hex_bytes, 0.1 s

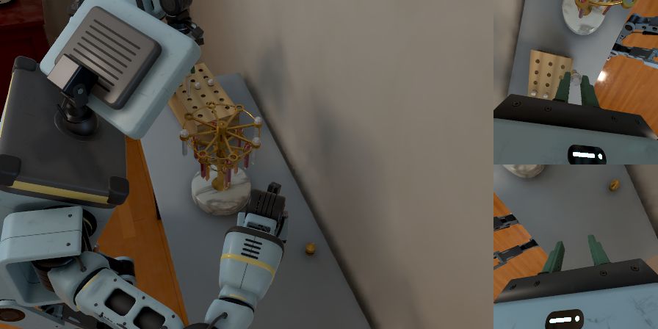R 76 999 659, 1 97 26, 100 0 -7, 45. L -136 912 1200, 12 97 -23, -89 0 -46, 20. Base. Camera 1220, 3 74 67, 100 -5 0

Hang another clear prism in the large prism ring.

8008008008008008009619058567AB7DF800837FFF800800800
